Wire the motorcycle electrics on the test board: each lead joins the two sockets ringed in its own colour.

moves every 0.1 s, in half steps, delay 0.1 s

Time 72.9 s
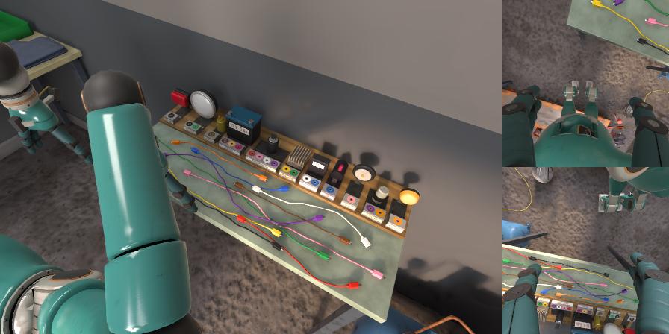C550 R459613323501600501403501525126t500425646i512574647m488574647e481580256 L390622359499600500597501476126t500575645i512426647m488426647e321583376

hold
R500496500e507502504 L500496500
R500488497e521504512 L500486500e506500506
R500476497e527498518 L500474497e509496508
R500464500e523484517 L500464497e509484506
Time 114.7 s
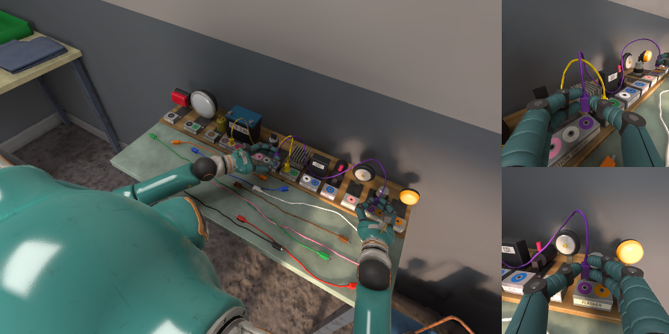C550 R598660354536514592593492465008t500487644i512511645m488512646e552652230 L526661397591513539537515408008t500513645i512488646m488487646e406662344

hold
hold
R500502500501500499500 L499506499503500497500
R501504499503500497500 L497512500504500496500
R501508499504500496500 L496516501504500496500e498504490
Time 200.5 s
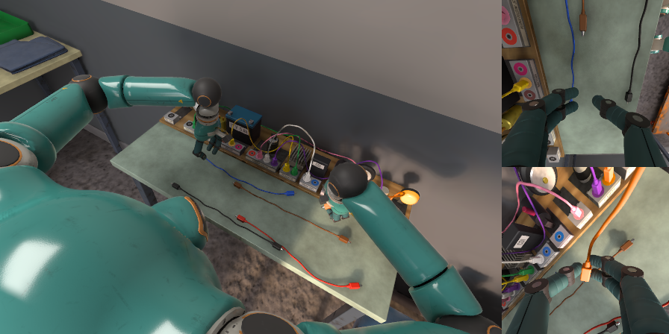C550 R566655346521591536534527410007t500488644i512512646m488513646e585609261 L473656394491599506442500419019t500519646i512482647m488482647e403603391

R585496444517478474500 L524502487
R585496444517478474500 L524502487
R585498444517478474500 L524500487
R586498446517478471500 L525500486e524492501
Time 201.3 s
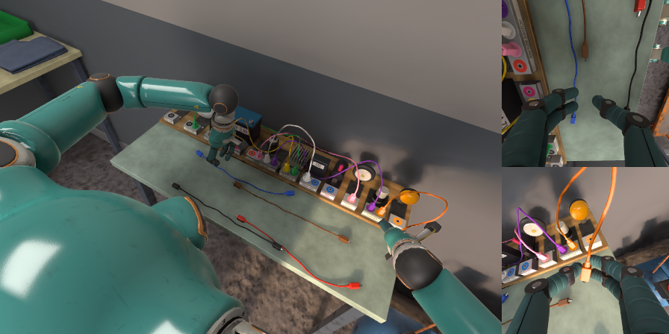C550 R603654327538565566574522436007t500488644i512512646m488513646e582584221 L484657387491599506442500419019t500519646i512482647m488482647e415602391

R526510522514482469500e488592475 L524500487
R519512529514484466500e468660464 L524502487
R522514527514488466500i500493497m500491497e444692468 L525508486
R523512531512488464500t500510496i500492497m500490497e429686492 L525516486
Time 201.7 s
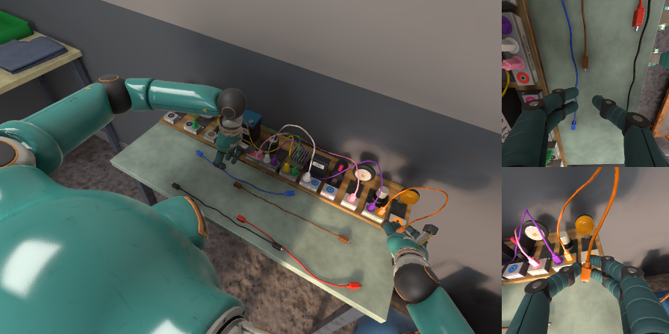C550 R607656332542550575584510446007t500488644i512512646m488513646e579602217 L489657385491599506441500419019t500519646i512482647m488482647e419602390

R525516538512490464500t500511495i500490496m500489496e424666521 L521532487
R526514545512490464500i500491497m500490496e427638543 L521538490
R523516545509490465500t500509497i500493498m500491497e434610553 L517542491
R519516538509492465500t500508497m500492497e447582552 L511538494
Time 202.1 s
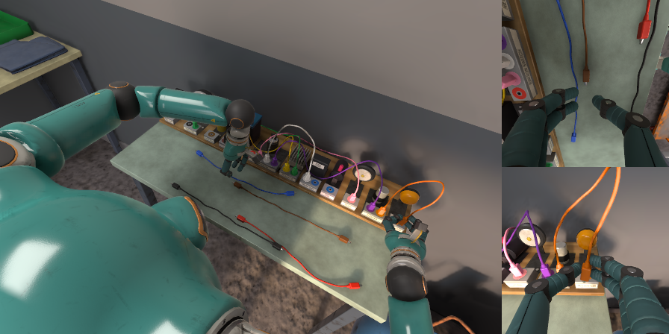C550 R614658342547530583588490454007t500488644i512511646m488513647e561642223 L494665382491599506441499419019t500519646i512482647m488482647e425606388

R512512528508496474500e465550539 L506528497
R507506518505498486500e482526524 L501518499
R504500510 L500506500
hold
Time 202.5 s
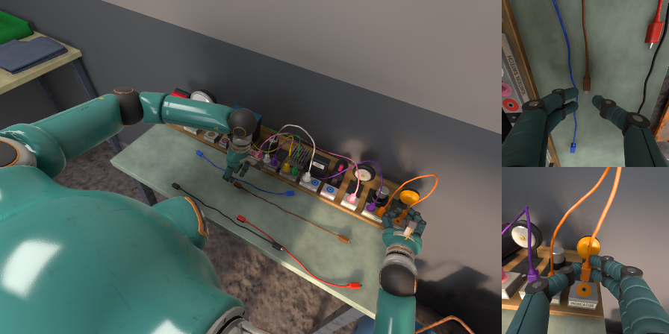C550 R616660346548520585587481455007t500488645i512511646m488513647e556648228 L494669382491599506441500419019t500519646i512482647m488482647e426608387

hold
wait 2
R503504497 L506506497500498500500
R504508496500500503500 L511512491500496500500
R504512496501500504500e493506502 L515520487500494500500
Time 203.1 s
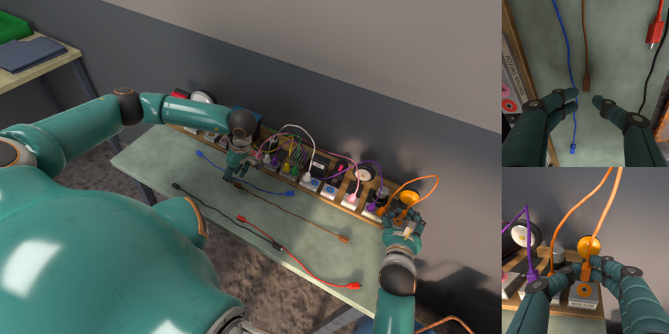C550 R616660346548520585587481455007t500488645i512511646m488513647e556649228 L495670381491599506442500419019t500519646i512482647m488482647e426609387

R503514497 L515524487500494500500
R501520499 L510528490
R500522500 L504526496
R499518501e487512507 L501522499
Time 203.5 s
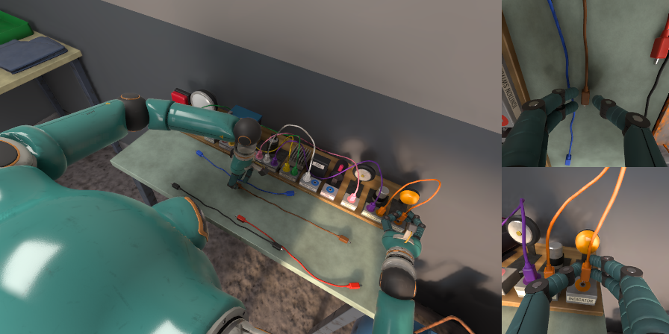C550 R617664345548521586588483455007t500488645i512511646m488513647e555650229 L498675379491599505445500417019t500519646i512482647m488482647e430612385

R500514500t500509496i500492497m500490496e487512507 L501516501
R501514499t500511495i500491496m500489496e492506503
Rt500512495i500490496m500488496e497502500
Rt500513494i500489495m500488495
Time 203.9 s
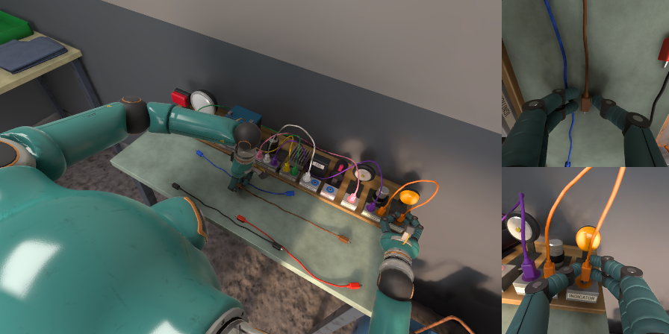C550 R617665345547519586588483455007t500488644i512511646m488513647e553651230 L498677379491599506445500417019t500519646i512483646m488482647e430613384

Li500499501
Lt500501500
Li500498501
hold
